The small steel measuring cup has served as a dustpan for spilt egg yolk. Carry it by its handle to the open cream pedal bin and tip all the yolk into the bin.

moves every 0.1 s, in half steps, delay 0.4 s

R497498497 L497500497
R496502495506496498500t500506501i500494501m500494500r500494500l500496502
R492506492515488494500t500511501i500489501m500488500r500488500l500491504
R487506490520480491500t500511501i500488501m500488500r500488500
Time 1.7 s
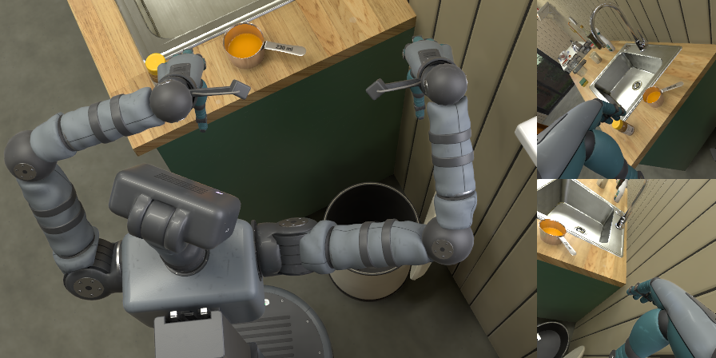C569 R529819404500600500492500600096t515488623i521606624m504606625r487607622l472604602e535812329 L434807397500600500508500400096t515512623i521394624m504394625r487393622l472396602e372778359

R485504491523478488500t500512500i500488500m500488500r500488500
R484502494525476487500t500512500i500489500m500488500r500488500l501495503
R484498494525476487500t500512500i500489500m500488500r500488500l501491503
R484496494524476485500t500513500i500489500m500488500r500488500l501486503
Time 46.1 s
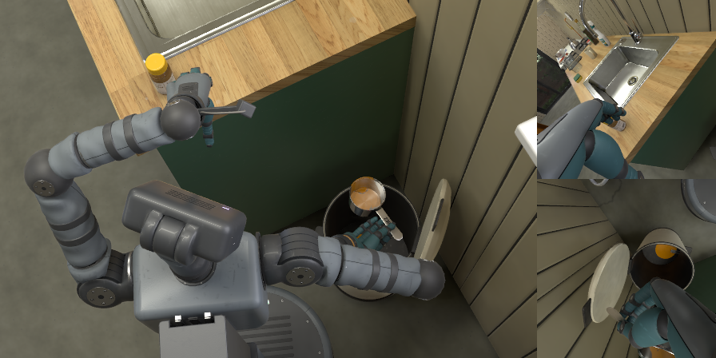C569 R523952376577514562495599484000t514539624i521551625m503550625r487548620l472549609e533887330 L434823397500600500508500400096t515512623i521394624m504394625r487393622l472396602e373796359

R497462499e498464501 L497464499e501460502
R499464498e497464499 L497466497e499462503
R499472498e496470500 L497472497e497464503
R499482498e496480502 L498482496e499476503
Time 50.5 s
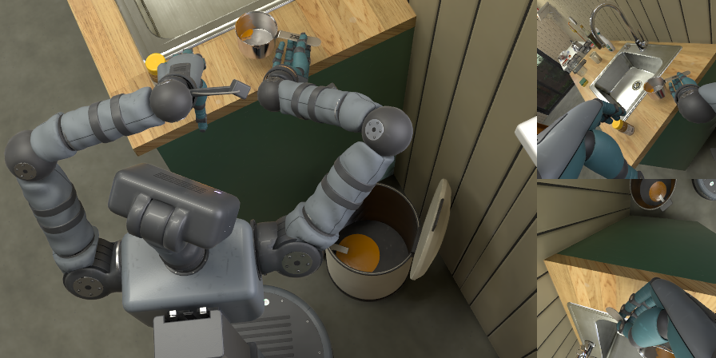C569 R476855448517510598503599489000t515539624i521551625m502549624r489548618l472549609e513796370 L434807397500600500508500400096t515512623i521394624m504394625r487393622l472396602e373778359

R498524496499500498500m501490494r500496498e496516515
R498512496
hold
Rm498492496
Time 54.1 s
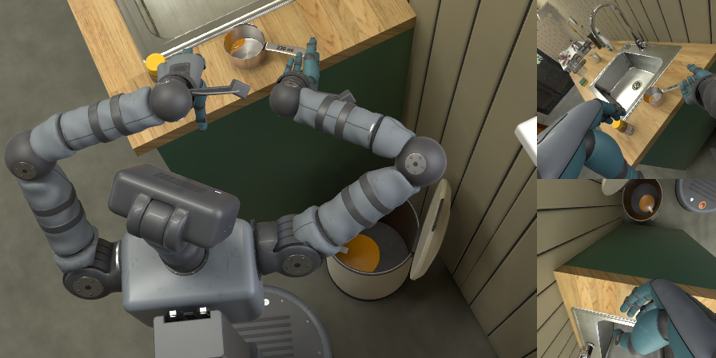C569 R483843436516517597497598483026t516526624i521567625m505568625r487568622l473570609e526804359 L434807397500600500508500400096t515512623i521394624m504394625r487393622l472396602e372778359

hold
hold
hold
hold
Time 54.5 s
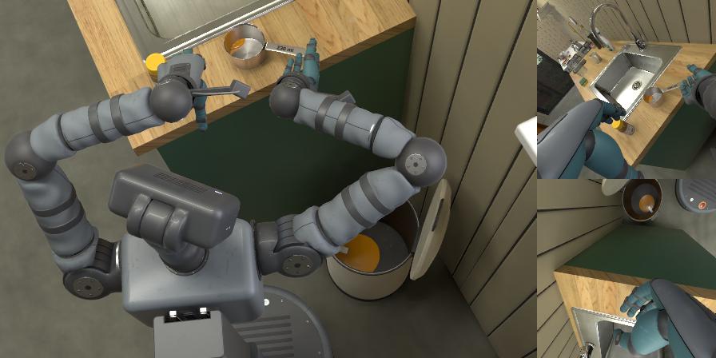C569 R483843435516517597497599483026t516526624i521567625m505568625r487568622l473570609e526804359 L434807397500600500508500400096t515512623i521394624m504394625r487393622l472396602e372778359

hold
hold
hold
hold
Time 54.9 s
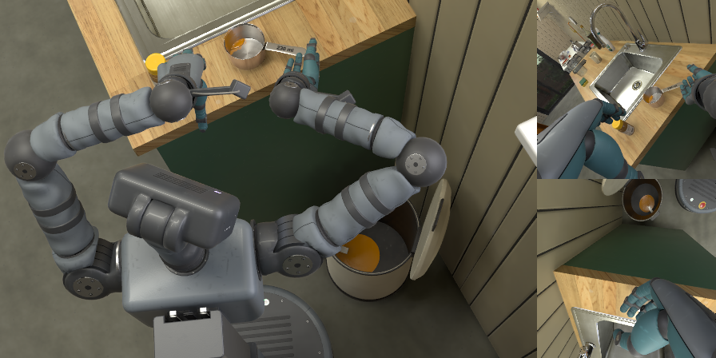C569 R483843435516517597497599483026t516526624i521567625m505568625r487568622l473570609e526804359 L434807397500600500508500400096t515512623i521394624m504394625r487393622l472396602e372778359

hold
hold
hold
hold
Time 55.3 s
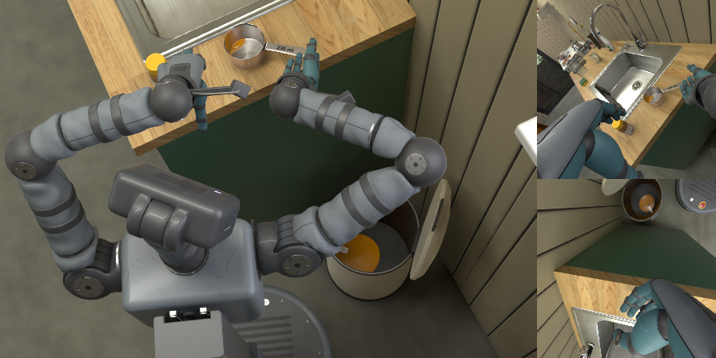C569 R483843435516517597497599483026t516526624i521567625m505568625r487568622l473570609e526804359 L434807397500600500508500400096t515512623i521394624m504394625r487393622l472396602e372778359

hold
hold
hold
hold
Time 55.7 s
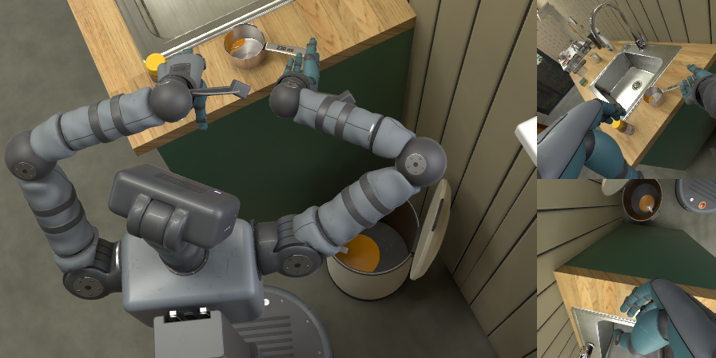C569 R483843435516517597497599483026t516526624i521567625m505568625r487568622l473570609e526804359 L434807397500600500508500400096t515512623i521394624m504394625r487393622l472396602e372778359

done
